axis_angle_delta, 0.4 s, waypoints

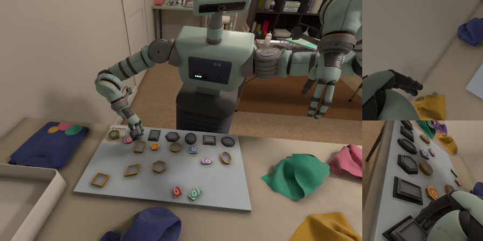R 466 -221 31, -1 0 -100, 42 91 0, 34, tips 13 13 104, 18 59 106, 3 59 105. L 480 291 306, 0 0 -100, -100 0 0, 81, tips 13 10 103, 18 -89 104, 3 -90 105. Base. Camera 925 90 560, -73 -20 -66, -28 96 2

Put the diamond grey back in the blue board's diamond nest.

right position: 0.0 0.0 0.0; rotation: -0.71 0.71 0.04 0.1; gripper: 4.0; thumb: 0.0 -0.3 0.0; index: 0.0 0.3 0.0; middle: 0.0 0.3 0.0
left position: 0.0 0.0 0.0; rotation: -0.97 0.24 -0.01 0.1
base: 0.0 0.0 0.0
